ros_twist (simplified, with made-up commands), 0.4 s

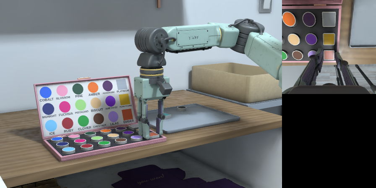R 541 255 32, 0 0 -100, -4 -100 0, 36. Base. Camera -332 812 345, 84 -50 -20, -52 -86 -1

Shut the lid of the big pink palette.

twist: {linear: {x: 0.002, y: 0.002, z: 0.047}, angular: {x: -0.01, y: -0.02, z: 0.00}}
gripper: {position: 0.035}
cmd_vel: {linear: {x: 0.000, y: 0.000}, angular: {z: 0.000}}
